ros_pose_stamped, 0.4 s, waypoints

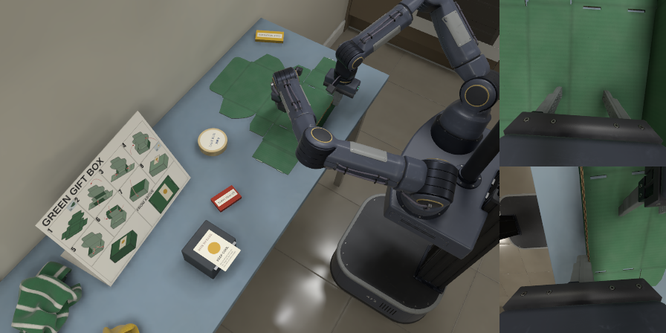R 459 -36 73, 3 0 -100, 100 4 2, 0. L 593 52 17, 0 -26 -96, -100 -1 0, 78. Base. Camera 138 986 1284, 30 -44 -85, -83 -56 0
right_pose: {position: {x: 0.4589, y: -0.0356, z: 0.0725}, orientation: {x: 0.693, y: 0.721, z: 0.008, w: 0.009}}
right_gripper: {position: 0.0000}
left_pose: {position: {x: 0.5927, y: 0.0518, z: 0.0169}, orientation: {x: 0.704, y: -0.698, z: 0.096, w: 0.093}}
left_gripper: {position: 0.0780}
base: {forward: 0.0000, left: 0.0000, turn_left: 0.000}

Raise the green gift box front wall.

right_pose: {position: {x: 0.5031, y: -0.0338, z: 0.0517}, orientation: {x: 0.693, y: 0.721, z: 0.001, w: 0.002}}
right_gripper: {position: 0.0003}
left_pose: {position: {x: 0.5895, y: 0.0507, z: 0.0051}, orientation: {x: 0.701, y: -0.700, z: 0.094, w: 0.094}}
left_gripper: {position: 0.0800}
base: {forward: -0.0001, left: 0.0000, turn_left: 0.000}
